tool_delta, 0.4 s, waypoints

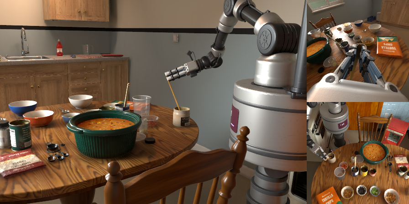R 95 234 1541, -93 38 0, 15 38 91, 15. Camera 483, 0 24 97, 100 -2 0

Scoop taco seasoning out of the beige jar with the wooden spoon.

R499474522531487486485
